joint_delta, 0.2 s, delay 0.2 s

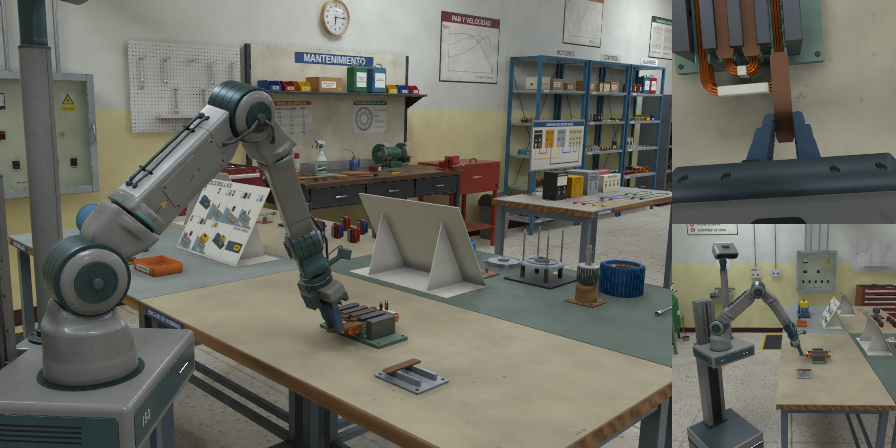R joints -38 43 17 108 -66 14 66, 428 451 921, 29 30 -91, 71 -70 -1, 19. Torso joints 595. Base. Camera 520 -1005 1412, -6 98 -17, 100 6 1

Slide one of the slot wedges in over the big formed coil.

R513517517473511511478492 B500500500
